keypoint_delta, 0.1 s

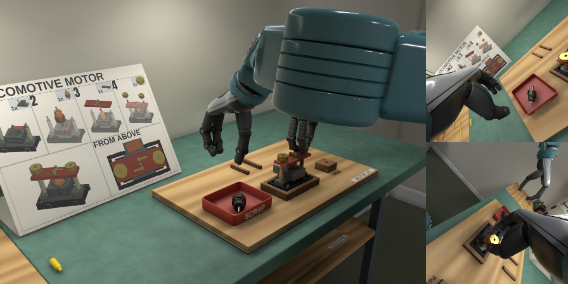R 215 360 914, 0 100 1, -64 1 -77, 17, tips 15 31 124, 24 63 125, 6 62 124. L 30 300 724, 0 100 0, 69 0 -73, 42, tips 15 -18 124, 24 -75 125, 7 -75 125. Base. Camera 472, 0 36 93, 100 -1 0

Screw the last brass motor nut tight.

R498500501497500479506500515t502515495i499492497m500495498 L499501500504499497498500503t500499500i500500500m500500500 B500500500
